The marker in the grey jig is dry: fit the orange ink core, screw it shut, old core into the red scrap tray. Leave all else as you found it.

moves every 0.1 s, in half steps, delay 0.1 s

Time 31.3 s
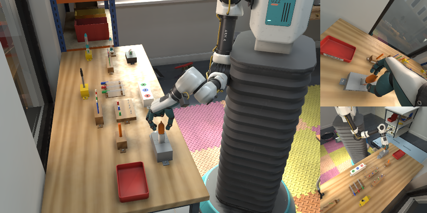C535 R500671462500600499405501531029t515524624i524569625m507569625r490540566l478539559e573647518

R507500496504564503500t500504500i500495500m500496500
Rt500504500i500495500m500496500
R509500500500502500500i500495500m500496500
Rt500504500i500495500m500495500
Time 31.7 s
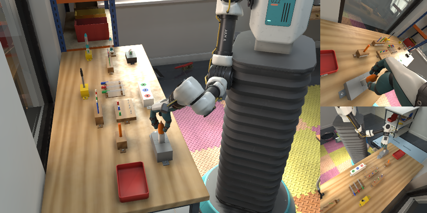C535 R500670462499600500424499565019t515529624i524563625m507564625r490540566l478539559e570644512

Rt499499500i500499500m500495500
Rm500495500
Rt500507498i499496499m499498499
Rt501516496i498492498m499496498r500501498l501500498
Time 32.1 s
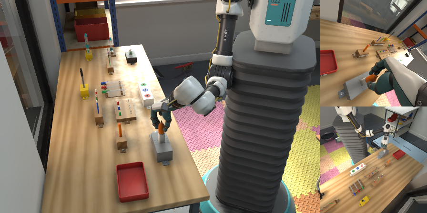C535 R500670463499600500424500565018t515528625i524561626m507560626r490540566l478539559e570644512

Rt501515496i499494498m499497498r500500497
R505502497500496500500t501514496i499493498m500495498l501501497
R505504497500472500500t502514496i499492497m500494497r500500497
R505504497500430500500t502514496i498491497r500500497l501500498
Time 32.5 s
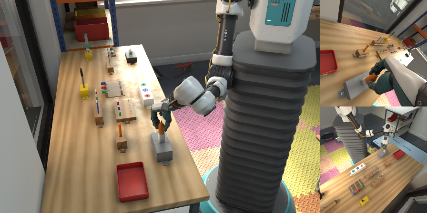C535 R500670462500600500423500564015t515531624i524561626m506561625r490540563l479540557e571645513

R508504498501398502500t502515496l500500498
R508502498499384503500t501517495i498490497r500500497l500500498
R510502497498382501500t501519494i498489496m500493497l500500498
R511504494498380501500t501520493r500501497l500501498
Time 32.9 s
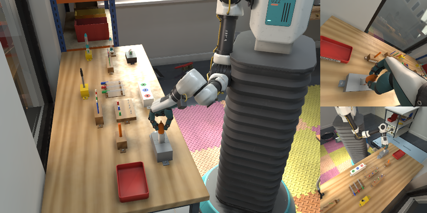C535 R500670463500600500400500501014t516531624i524561626m506560625r490540560l479540554e573649530

R511504494498378501500i498488496l500501498
R512504496498378501500l500501498
R510504497500384500500r500501499
R510504497500390500500
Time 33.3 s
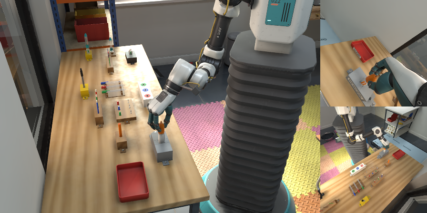C535 R500670462500600499431499428014t516531624i524560626m506560625r490541557l478541552e554644554

R510504497502396499500
R509504500502400499500r499501499l500501499
R507504501501402497500
R506504503501404497500
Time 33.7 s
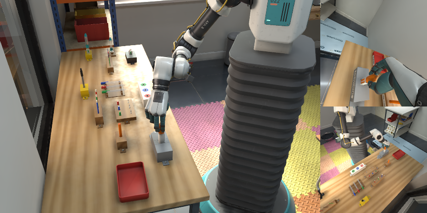C535 R500670462500600500495500400014t515531624i524560626m506560625r490542556l478542551e530628563

R505502502502406499500
R509496500501402502500
R512492496498394501500
R512486493496386502500t501514496i498492497m500495498r500501500
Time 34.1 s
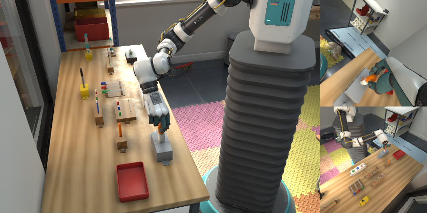C535 R500670462500600501557501418014t515531624i524560626m506560625r490542556l478542551e522624553

R513484491496382505500t500504499i499497499m500498499r500501500
R513480491495388507500t500498500i500501500m500501500r500499500
R515480490494426506500t499496500i500503500m500503500r500499500
R513480491496478505500t499495500i500506500m500506500l500500501
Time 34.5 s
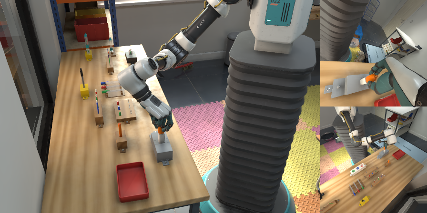C535 R500670462501600500597499477017t516530624i524562626m506561625r490542556l478542550e526629531

R511482494497540506500t499491500i500510499m500510500r500499502l500499501
R510484497497586506500i500507500m500508501r500499506l501498505
R506488499497608506500t500497500r500499505l501498506
R506492499497612504500t500501500i499501500
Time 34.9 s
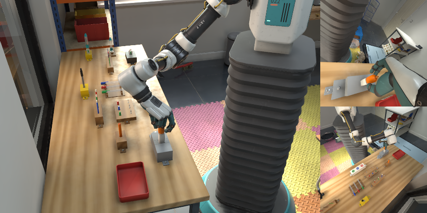C535 R501671462502600501583499445034t515521624i524571625m506570625r490541560l478540553e523626547

R504496498499606503500i499500500r500500502l500500503
R505500497499598503500r500500502l500500502
R508502498499594503500r500500502
R508504498501594502500r500500502l500500501
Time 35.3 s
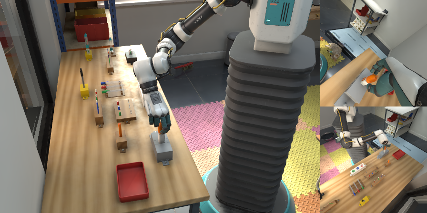C535 R501670462501600500527499404033t515523624i524571626m506571625r490541563l478540558e525624563

R507506501501596502500r500500502l501500501
R509506500501598502500r500500502
R512508498501602502500
R512508493501608502500l500499501
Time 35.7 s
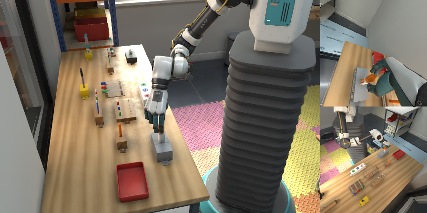C535 R500670463501600499460499408033t515523624i523571626m506571625r490540565l479540559e546639559

R514508493503612501500
R512506493503616501500
R512506493503618501500
R509506495501616502500
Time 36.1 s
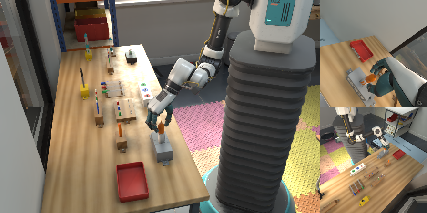C535 R500670463500600499407500464033t515523624i523571626m506571625r490540566l479539560e571649536

R509504495501616502500t500503500i500496500m500496500
R507502496503616501500t500505500i500494500m500495500
R507502496503614501500m500495500
R508500498503580501500t500504500i500494500m500494500
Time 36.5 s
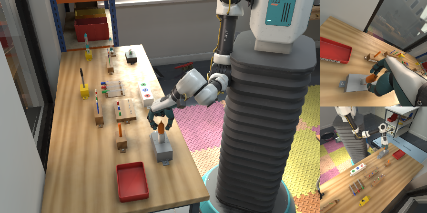C535 R500670462500600499409500542026t515526624i523567626m506567626r490540566l479539560e572646515

Rt500504500i500494500m500495500
R507500501503506501500t500504500i500494500m500494500
R508502498t500504500i500494500m500494500
R507502496500498500500t500499500i500494500m500499500
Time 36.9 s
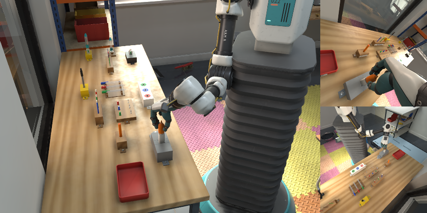C535 R500670463499600500424499565017t515529625i524561626m506562626r490540566l479539560e570644512

Rt500507498i500496498m500497498l500500499
Rt501514496i499494497m499493496r500500497l501500498
R507504496500480500500t501519494i498493496m499492496l501500497
R507502496500438500500r500500497
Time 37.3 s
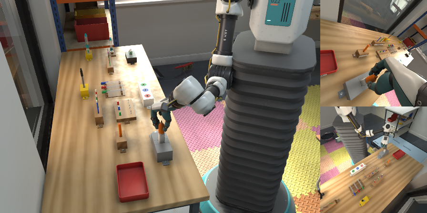C535 R500670462500600500424500564015t516530624i524559625m506560625r490540564l479539559e571645512

R508502498498400501500i498491497m500492496r500500497l501500497
R508502498499380503500t501518494m500491496r500500497
R510502497499376503500t501519494i498490497m500490496l501501498
R509504495499376503500r500500497l500500498
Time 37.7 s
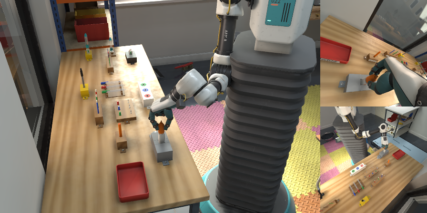C535 R500670462500600500400500503014t516531624i524559625m506560625r490540561l479539555e573649530

R511504494498378501500l500500498
R511504494500380500500
R512504496500382500500r500501498l500501498
R510504497500388500500
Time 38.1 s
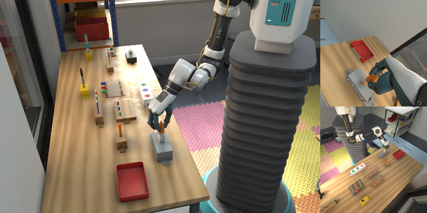C535 R500670462499600500430499429014t516531624i523559625m506560625r490540558l479539553e554644553

R509504500501394497500
R509504500501398497500
R507504501502400499500m500491496r499501499l500501499
R505504502502402499500
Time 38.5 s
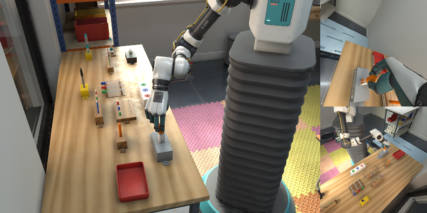C535 R500670462500600500495500400014t515531624i523559625m506560625r490541557l479540552e530628563

R505502502502402499500
R509496500500400500500m499491496r500502499l500501500
R510490497498394501500
R512486493496386502500
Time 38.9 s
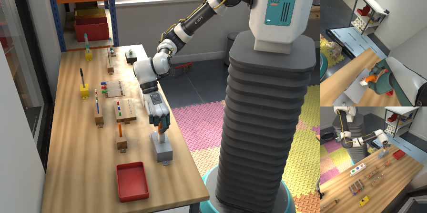C535 R500670462500600500558501419014t516531624i523559625m506560625r490543556l478542551e522625552

R513478491496406502500
R512470489495436503500
R511460492496462505500
R511452494497476506500
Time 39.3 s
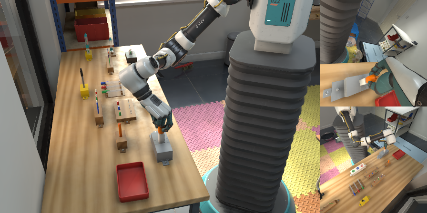C535 R500669461501600500592499460014t516531624i523559625m506560625r490543556l478542551e524627537

R511450494497486506500
R512456493
R511466492494494506500t500514495i499492497m500493497
Rt500513496i499493498m500494498
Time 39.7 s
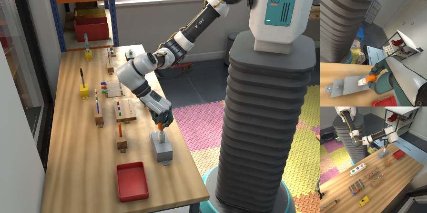C535 R501664462501600501594499466013t515531624i523559625m506560625r490543556l478542551e522626536

hold
hold
hold
hold
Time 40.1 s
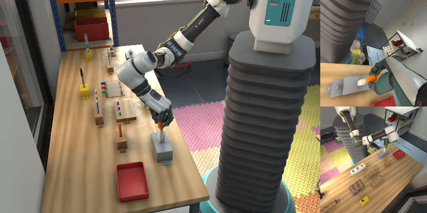C535 R500664462502600501594499466014t514531624i524559626m506560626r490543556l478542551e522626535

R511480494
R510478497
hold
hold
hold
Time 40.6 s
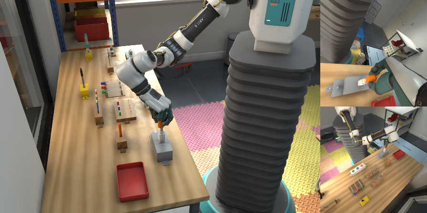C535 R500663462502600501594499466014t514531624i524559626m506561626r490543556l478542551e522626536

R512480493494514506500
R512478493494538506500
R508476498497564506500t503514496i498492497m500492497
R507476501498582505500t503516495m500491496
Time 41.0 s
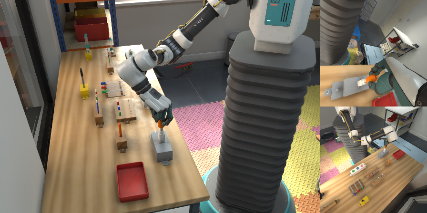C535 R500662462501600501586499449014t514531624i524559626m506560626r490543556l478542551e519623545

R505480502497592504500t503518494i498490496
R504484503499594503500t503519494m500491496
R502488508500590504500
R505494513502586504500
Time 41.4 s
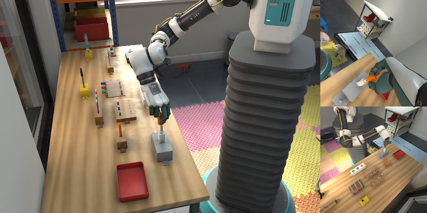C535 R500659462501600500539500408013t515531624i524558625m506560625r490543556l478542551e515612564

R504500520501582502500
R501506527500580500500
R497506533500580500500
R497508538500586500500
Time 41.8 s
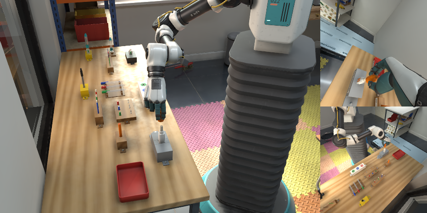C535 R499658466501600499484499401013t515531624i524558625m506560625r490543556l478542551e518611573

R502512538503594501500
R505516536503598501500
R507516535503600501500
R504526534503598501500
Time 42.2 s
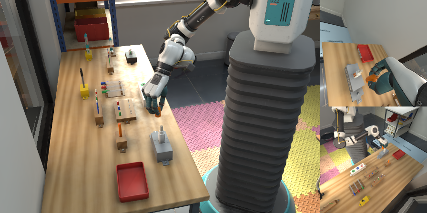C535 R497659475501600498426499433013t515531624i524558625m506560625r490543556l478542551e541633568

R503544532503594501500
R501576524503570501500
R503604514503538501500
R505614504
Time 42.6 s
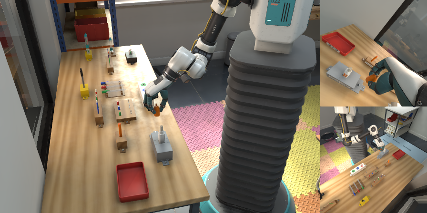C535 R495669482500600499401500484013t515531624i524558625m506560625r490543556l478542551e560645558

R507604501501502502500
R508580498
R510558497
R509540495
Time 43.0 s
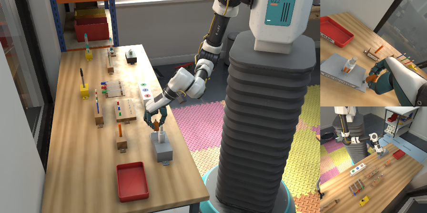C535 R495687483500600499401500487013t515531624i524558625m506560625r490543556l478542551e565646558

R509532495t502517494m500492496
R508524498t501508498i499496499m500496499
Rt500499500i500501500m500501500
R508506498t500498500i500503500m500503500
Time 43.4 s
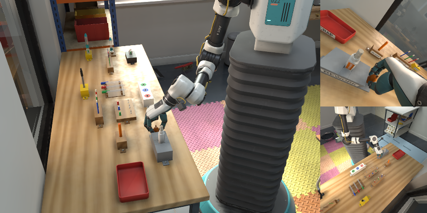C535 R495692482500600499401500487014t515531624i524559625m506560626r490543556l478542551e566646558

Rt500496500i500504500m500504500
Rt500491500i500512500m500511500r500499502l500499501
Ri500511500m500510500r500498506l501498505
Rt500496500i500507500m500506500r500498504l500499504
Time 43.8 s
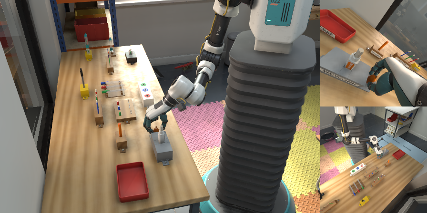C535 R495692482500600499401500487028t515524624i524567626m506568626r490543557l478541552e566646558

Rr500497504l501498504
Rt500501500r500498504l501498503
Rt500501500i499500500l501499504
hold
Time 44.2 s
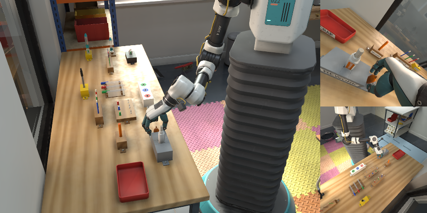C535 R495692482500600499401500487034t515522624i524571626m506571626r490539563l479539557e566646558

Rt500498500i500503500m500502500r500500502
R508496498t500492500i500508500m500508500
R508488498r500501501
R510472497r500501501
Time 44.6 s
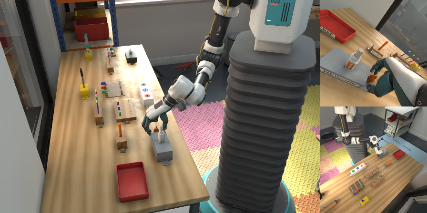C535 R495691482500600499401499487043t515518624i524576626m506576626r490539565l479539559e566646558

R510460497
R510456497
R509460495
R509474495
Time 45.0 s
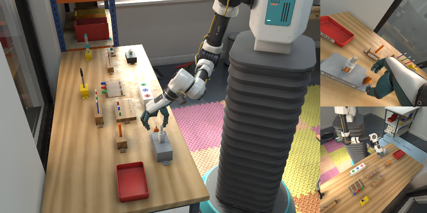C535 R495683483500600499401500487050t515515624i524579626m506579626r490540566l479539559e564646559

hold
hold
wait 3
R511506494
R512508493
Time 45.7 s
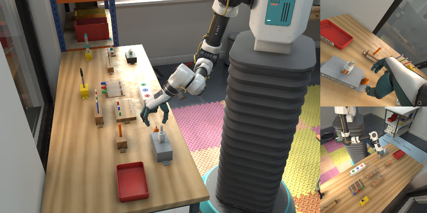C535 R495680483500600499401500487050t515515624i524579626m506579626r490540566l479539559e563646558

R512508493
hold
hold
hold
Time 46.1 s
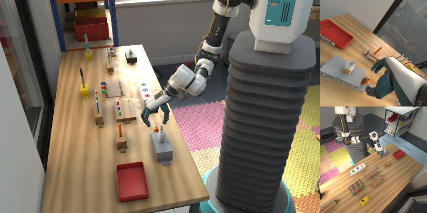C535 R495681482500600499401500487050t515515624i524579626m506579626r490540566l479539559e564646558

Rt500499500i500502500m500499499
Rt500493501i498509501m499487493
Rt500483501i495519501m499470476
Rt501479500i494519500m500467458
Rt500480498i494517497m499479461
hold
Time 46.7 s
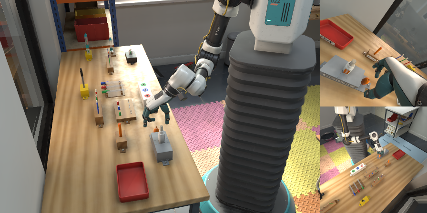C535 R495681482500600499401500487061t515496625i519598626m505547593r490540566l479539559e564646558

Ri497505498m501498491
Rm501499494
Rt500501500i499499500
R510494497494500501500t500511501i499488501
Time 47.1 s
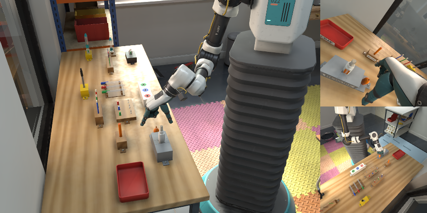C535 R495681482500600499401500487071t515488623i515604624m506543576r490540566l479539559e564646558

R510476497484502499500t500516501i500488501
R511458499475504500500t500515501i500489500
R512450498470504498500t500513500i500490499
R518452495468504499500t500513500i500489500
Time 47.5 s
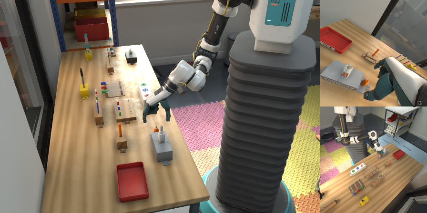C535 R495674482499599487400498491048t515504624i515591625m506543574r490540566l479539559e559642566

R519454490465506498500t500513500i500488500
R523464483465506498500t500512500i500487500
R525474480467506497500t500510500i500488500
R529486473467506497500t500508500i500488500
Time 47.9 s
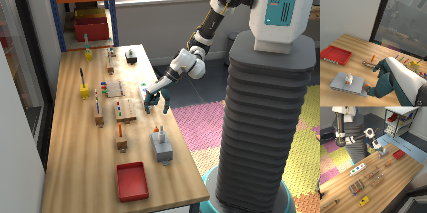C535 R496664480499593464400498497026t515518624i515575625m506543574r490540566l479539559e554636576

R531496468465508498500t500508500i500495500
R531506465465508498500t500503500i500495500m500501500
R532512463466508500500t500503500i500498500
R530516462470506500500t501502499i501495499
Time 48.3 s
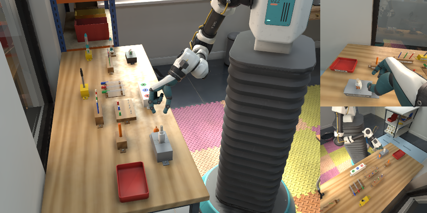C535 R500661475497582443400499504014t515526624i515567625m507543574r490540566l479539559e563639576

R522522465479502500500t501509498i502489498m500500498r500500498l500500498
R516520475t500501500i499500500m499500500r500500501l500500501
R511514487i499503501m500500501r500500501l500500501
Rr500500501
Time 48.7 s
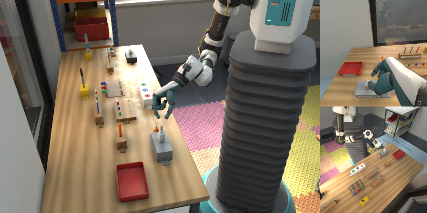C535 R501664469495575434400500507007t516531624i516561625m506544573r490540566l479539559e569642573

R513506495
hold
hold
hold
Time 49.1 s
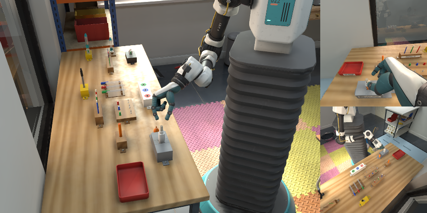C535 R501664469495575434400500507012t515528624i515565626m507544575r490540566l479539560e569642573

hold
R510504497
hold
hold
hold
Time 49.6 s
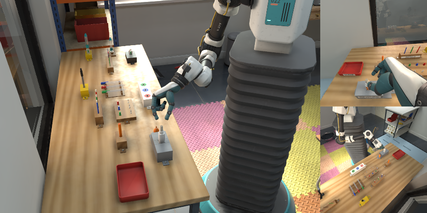C535 R501664470495575434400500507012t515528624i515565626m507544575r490540566l479539560e568641573

R512518485500500500500
R509530475
R509534470
R508528473
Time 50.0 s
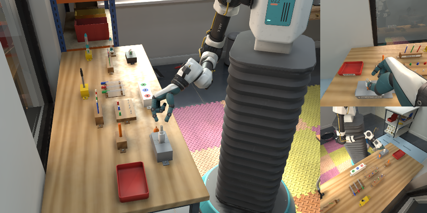C535 R500667467495575434400500508012t515528624i515565626m507544575r490540566l479539560e571644568

R509524479
R509520484
R511514490
hold
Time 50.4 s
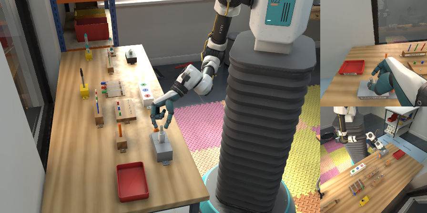C535 R500671464495575435400500508012t515528624i515565626m507544575r490540566l479539560e572645565

hold
Rt500505500i501494500
hold
Rt500505500i501494500
Rt500505500i500494500
